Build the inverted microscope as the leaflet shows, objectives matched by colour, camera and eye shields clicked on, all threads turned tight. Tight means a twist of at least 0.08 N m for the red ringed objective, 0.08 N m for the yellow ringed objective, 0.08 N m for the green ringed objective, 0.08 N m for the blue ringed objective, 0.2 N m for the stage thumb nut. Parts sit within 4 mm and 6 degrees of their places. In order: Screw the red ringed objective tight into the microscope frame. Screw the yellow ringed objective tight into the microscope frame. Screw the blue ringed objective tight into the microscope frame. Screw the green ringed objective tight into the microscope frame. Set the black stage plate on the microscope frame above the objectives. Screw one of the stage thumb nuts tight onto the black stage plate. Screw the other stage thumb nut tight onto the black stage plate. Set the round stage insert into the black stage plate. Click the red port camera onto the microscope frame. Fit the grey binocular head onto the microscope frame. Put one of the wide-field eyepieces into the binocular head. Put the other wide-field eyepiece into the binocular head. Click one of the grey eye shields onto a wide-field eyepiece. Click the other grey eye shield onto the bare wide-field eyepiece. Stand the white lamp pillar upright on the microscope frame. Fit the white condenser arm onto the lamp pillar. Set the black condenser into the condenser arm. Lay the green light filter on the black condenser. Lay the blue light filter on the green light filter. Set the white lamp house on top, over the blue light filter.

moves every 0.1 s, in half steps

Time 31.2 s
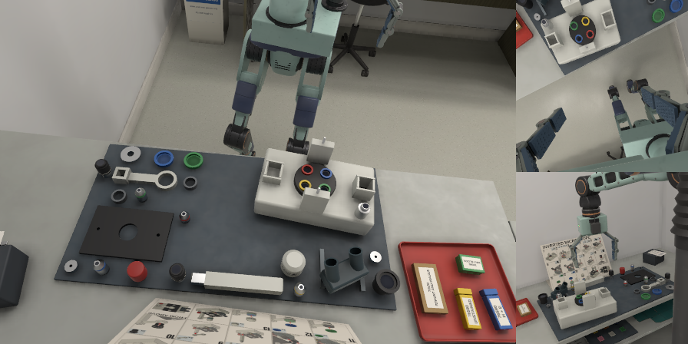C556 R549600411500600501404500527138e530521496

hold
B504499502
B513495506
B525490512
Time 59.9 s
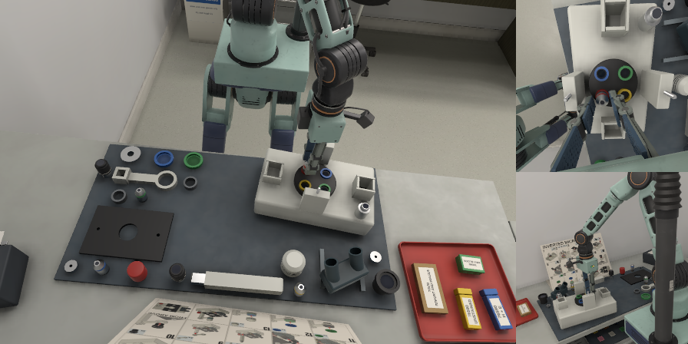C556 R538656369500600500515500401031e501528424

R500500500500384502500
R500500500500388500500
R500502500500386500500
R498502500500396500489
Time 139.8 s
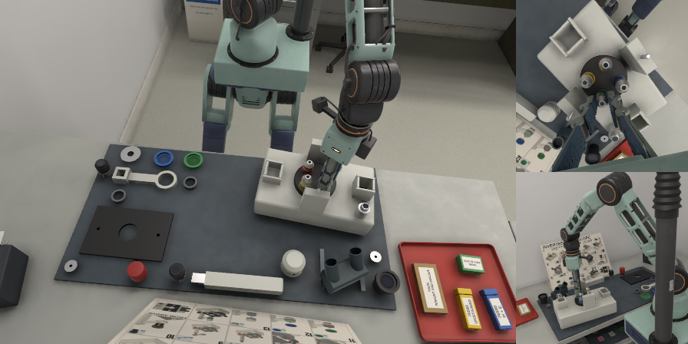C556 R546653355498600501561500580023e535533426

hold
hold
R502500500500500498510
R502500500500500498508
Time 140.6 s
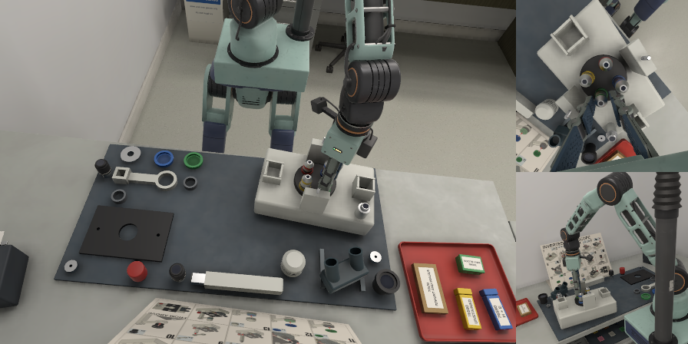C556 R547653355499600501555500583031e535533426

R500498498500396498500
R500498498500386500500
R500498500500384500500
R500500500500386500500
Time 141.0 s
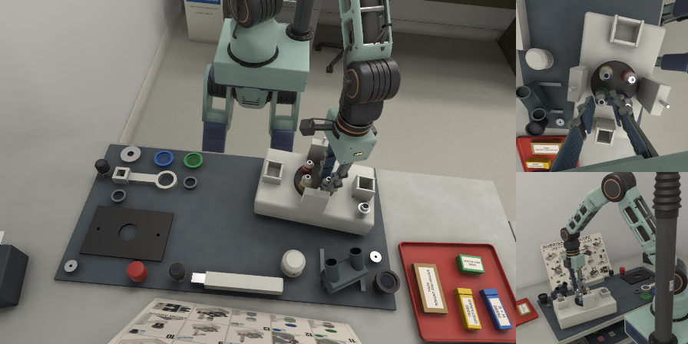C556 R547653355500600501465499594031e529532424

R500500500500384500500
R500500500500386500500
R500500500500384500500
R500500500500384500500
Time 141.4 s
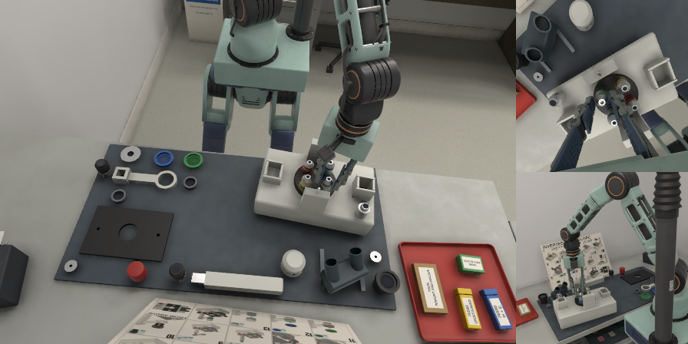C556 R547653355500600501406499533031e524531422

R500500500500384500500
R500500500500386500500
R500500500500386500500
R500500500500386500500
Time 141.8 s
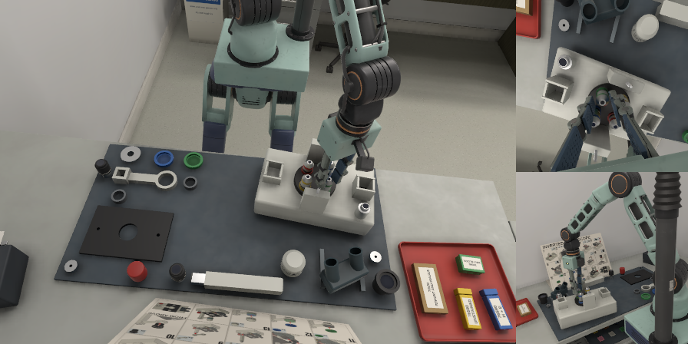C556 R547653355500600500415500448031e519531420

R500500500500386500500
R500500500500386500500
R500500500500386500500
R500500500500384500500
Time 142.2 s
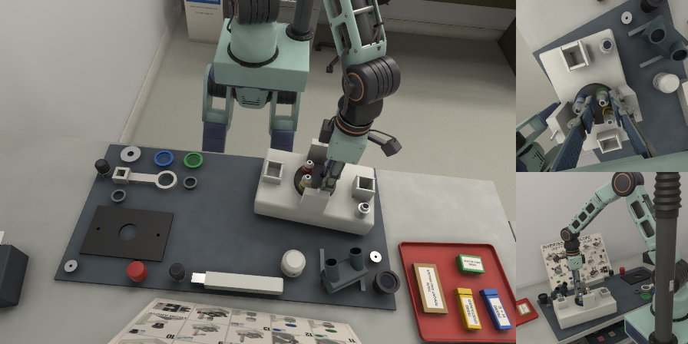C556 R547653355500600501475501403031e514531418

R500500500500386500500
R500500500500384500500e485502493
R500500500500386500500
R500500500500386500500
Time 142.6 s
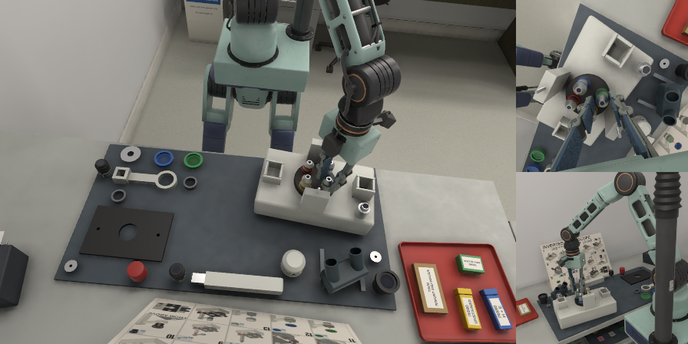C556 R547653355500600501567501426031e510532416

R498500500500386500500
R500500500498386500500
R500500500498412500488
R500500500500458500500
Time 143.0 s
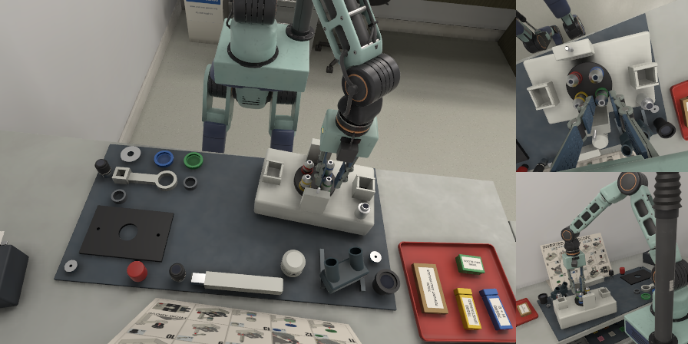C556 R547653355500600500599500485031e505532414

hold
hold
hold
R500500500500500500500
R500500500500524500495
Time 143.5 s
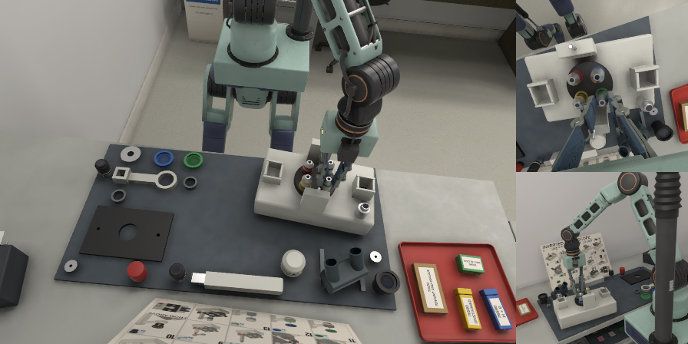C556 R547653355500600500599500490023e505533414

R502500500500570500500
R502500500500600500500
R500502500500608500500
R500502500500608500500
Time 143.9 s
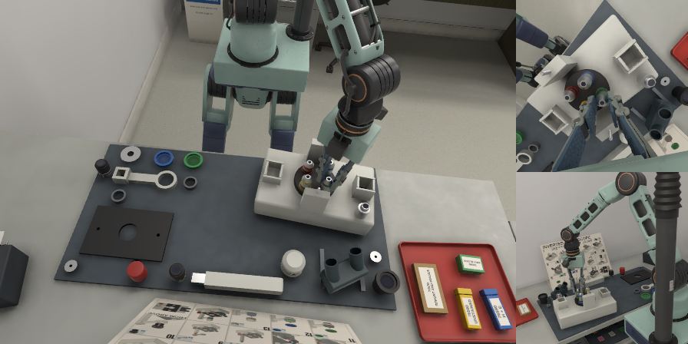C556 R547653355499600500573501431023e509532416

R500502500500610500500
R500502500500608500500
R500502500500610500500
R500502500500608500500
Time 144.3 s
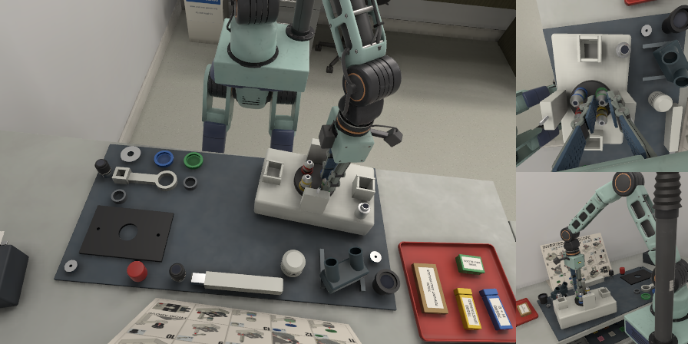C556 R547653355499600501498501400023e514531418

R500502500500610500500
R500502502500608500500
R500502502500608500500
R500500502500610500500
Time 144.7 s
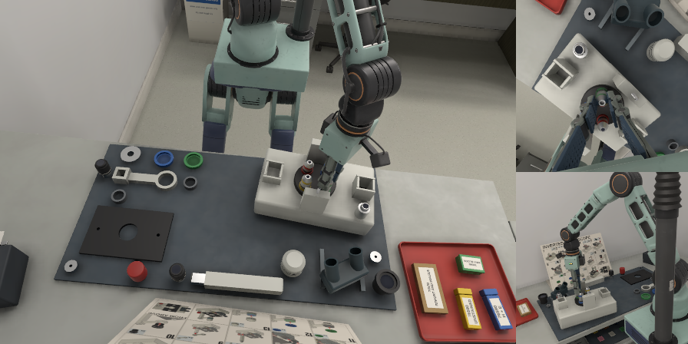C556 R547653355499600501425500434023e518531420

R500500502500610500500
R500500502500610500500
R500500502500610498500
R502500502500608498500
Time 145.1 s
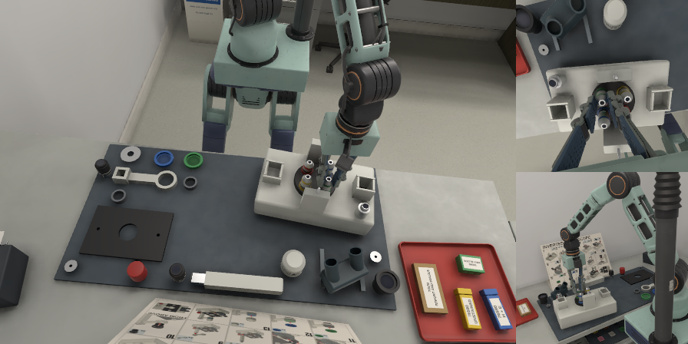C556 R547653355500600501401500512023e522531421

R502500502500610500500e527502510
R502500502500608500500
R502500502500608500500
R502500502500610500500
